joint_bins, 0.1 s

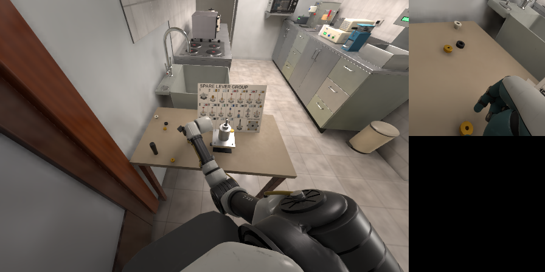R joints 27 3 84 6 -69 10, 600 -230 51, 6 17 -98, 99 -13 3, 22, tips 15 21 124, 15 73 125, 6 44 74, -10 40 66, -22 39 60. Torso joints 333. Base. Head -29 46. Camera 84 -42 672, 58 -33 -75, -48 -88 2

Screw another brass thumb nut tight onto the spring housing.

127 128 123 128 134 127 59 128 128 128 128 128 128 128 128 128 128 128 128 128 128 128 128 128 128 128 128 128
